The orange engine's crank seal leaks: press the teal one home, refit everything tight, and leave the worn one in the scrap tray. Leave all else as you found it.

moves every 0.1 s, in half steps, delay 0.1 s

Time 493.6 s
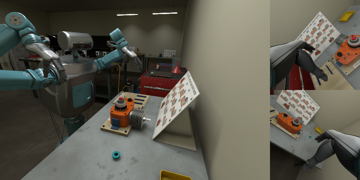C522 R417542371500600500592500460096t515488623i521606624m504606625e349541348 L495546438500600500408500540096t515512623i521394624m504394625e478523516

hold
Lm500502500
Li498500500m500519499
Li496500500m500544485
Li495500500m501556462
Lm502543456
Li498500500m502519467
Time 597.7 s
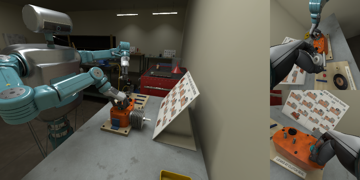C522 R485590391508597521596498471004t518533603i518562605m506543571e414552329 L484562451500600499480501598050t516487625i524419625m506425625e454532539

R500518500
R500510500m500500497
R500500500
R500492500t499500501i500500501m500500499
R500482500t499497502i499502501m500500504
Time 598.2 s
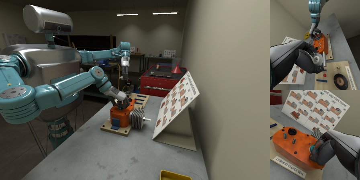C522 R485589391506598521596500471003t518534605i518561607m506543568e415552329 L485562451500600499480500598050t516487625i524419625m506425625e454532539

R500474500t499491502i499509501m500500506
R500472500t500496501i500503501m500500506
R500468500t499493500i499507500
R500462500t500498500i500502500 Lt499489499
R500456500t499492501i499508500
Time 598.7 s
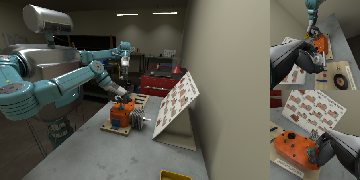C522 R485582391506598521596500471014t517526607i517568608m506543574e416548329 L485562451500600499480500598050t516487625i524419625m506425625e454532539

R500452500t500498500i500502500
R500458500t499494500i499506500
R500470500t499496499
R500482500i499504500
R500490500
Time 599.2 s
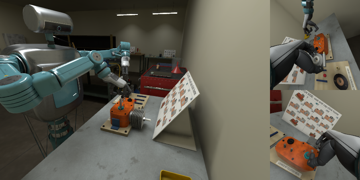C522 R485572391506598521596500471025t516519607i516575608m506543574e417543329 L485562451500600499480500598050t515487624i524419625m506425625e454532539

hold
R502500500
hold
hold
R498480498 L500500482
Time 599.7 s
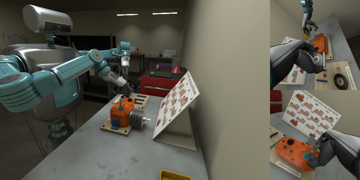C522 R485571391506598521596500471027t516518606i516576608m506543574e417542329 L485562451500600499480500598050t515487624i524419625m506425625e454532539

R495460494 L500500464
R487448477498500500500 L502500443
R475448459496500500500 L502500429
R461462436494500503500 L500500415
R449480421490500503500 L499498405
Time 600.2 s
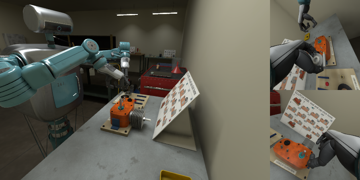C522 R481560385506598519596500471027t516518606i516576608m506543574e415537326 L485562438499600500480500598050t515487624i524419625m506425625e460531530

R444490412488500503500 L501498399e533484416
R444492412491500505500 L500500397500498498500
R444492412491500505500 L501500399
R444492412489500505500 L501500399
R444492414488500503500 L501498401
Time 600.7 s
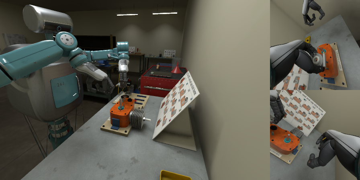C522 R466557361503599510596500471027t516518606i516576608m506543574e397535312 L485562411500600500479500598050t515486624i524419625m506425625e468528507

R444490416490500503500 L499502405
R449492421491500505500 L501514423t502489499e500498426
R456494431493500505500 L502528443e498504446
R466496448494500503500 L503532472
R475496461494500501500 L501528490
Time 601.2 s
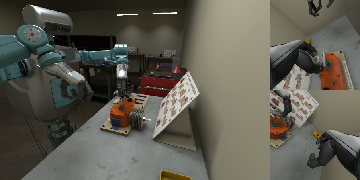C522 R452555340501600502596500471027t516518606i516576608m506543574e376534304 L485566391500600500479500598050t516487625i524419625m506425625e469528485

R486498479 L500520500
L500510500
hold
hold
Lt499489499
hold
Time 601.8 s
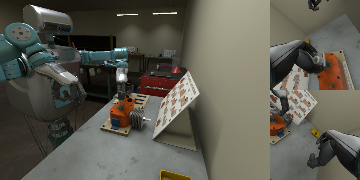C522 R449555336500600500596500471027t516518606i516576608m506543574e371534303 L485570390500600500479500598050t516487625i524419625m506425625e469530485

L500502500
L500508500
L500516500
L500522502
L500524502
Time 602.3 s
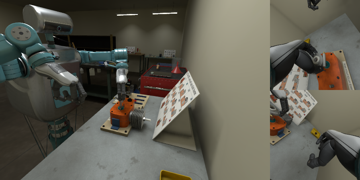C522 R449555336500600500596500471027t516518606i516576608m506543574e371534303 L485571390500600500479500598050t515486624i524419625m506425625e469531485

L500524500
L500526498
L498532500
L498536500
L500530500
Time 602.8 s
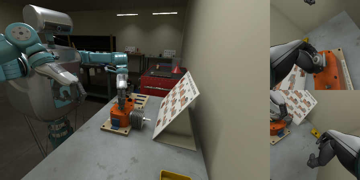C522 R450555336500600500596500471027t516518606i516576608m506543574e371534303 L485579390500600500479500598050t515486624i524419625m506425625e469535485

L500522500
L500516500
L500514500
L500514500
L500514500t501492499i500504500m500504499
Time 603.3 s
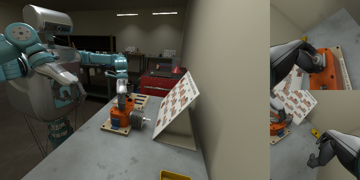C522 R450555337500600500596500471027t516518606i516576608m506543574e371534303 L485585390500600500479500598050t515486624i524419625m506425625e469539485

Lt500497500i500501500m500501500
L500502500t500501500i500499500m500499500
L500500500t500501500i500499500m500499500
Lt500502500i500498500m500498500
Lt500502500i500497500m500497500
Lt500506500i500494500m500492500
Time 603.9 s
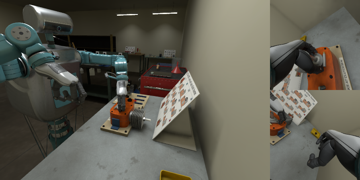C522 R449555337500600500596500471027t516518606i516576608m506543574e371534303 L485586390500600500479500598053t515488625i525418626m506423626e469540485

Lt500506500i499494500m500490500
Lt500504500i499497500
hold
Li500501500
hold
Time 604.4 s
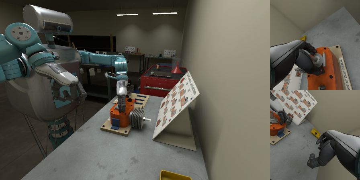C522 R449555337500600500596500471027t516518606i516576608m506543574e371534303 L485586390500600500479500598067t515494625i524412626m506413626e469540485

hold
L500480500e502482496
L500458500
L500438500
L500428500
L500424504
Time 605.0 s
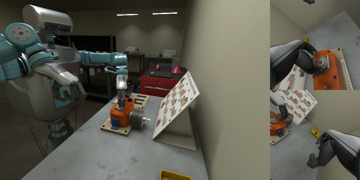C522 R449555337500600500596500471027t516518606i516576608m506543574e371534303 L485577390500600500479500598067t515494625i524412626m506413626e469535485

L500428514502498500500
L498454538500486500500e500466536
L499486564500472500500t500501500i500499500m500499500
L501510582500466502500
L500520589500464502500
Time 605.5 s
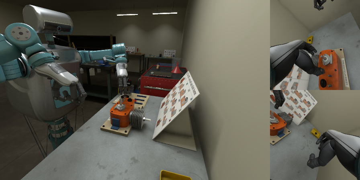C522 R449555337500600500596500471027t516518606i516576608m506543574e371534303 L485565400501600500466500594068t515495625i524412626m506412626e469527493

L498526591500464500500m500499500
L496526593500464500500t500501500i500499500
L498526593502464502500
L498526593502464502500i500499500m500499500e476502573
L498526591502466502500
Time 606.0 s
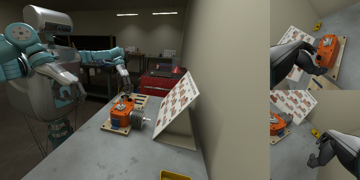C522 R450555337500600500596500471027t516518606i516576608m506543574e371534303 L484572425500600500436500577070t515495625i524411626m506411626e466529515

L498524591500466500500t500501500i500499500m500499500
R500500500 L498526593500464500500m500499500
L500524593502464502500t500502500i500499500m500499500
L498526591502464502500i500499500
L498528589502464500500i500499500m500499500
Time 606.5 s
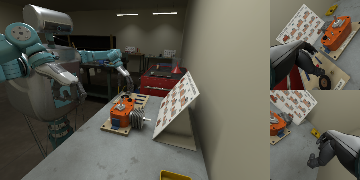C522 R450555337500600500596500471027t516518606i516576608m506543574e371534303 L484578450500600500415500552072t515497625i524410626m506410626e457532535

L499534579500466500500e459510551
L499544566500470502500
L499556546502480500500
L499564528502492500500
L499554512
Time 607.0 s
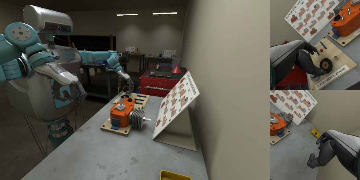C522 R449555336500600500596500471027t516518606i516576608m506543574e371534303 L484590467500600500404500529073t515497625i524409626m506409626e447536547

L500536504
L500520500
L500510498
L500504500
hold
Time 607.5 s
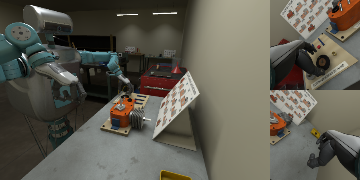C522 R450555336500600500596500471027t516518606i516576608m506543574e371534303 L484597468500600500404500529073t515497625i524409626m506409626e447540547

L500500500
hold
L500502500
L500516500
L498530502
L498536502
L500534500
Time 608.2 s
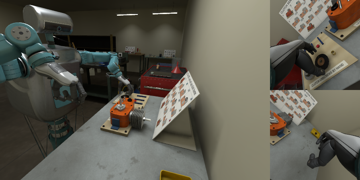C522 R450555336500600500596500471027t516518606i516576608m506543574e371534303 L484601468500600500404500529073t515497625i524409626m506409626e447541547

L500530500
L498522500
L498512500
hold
hold
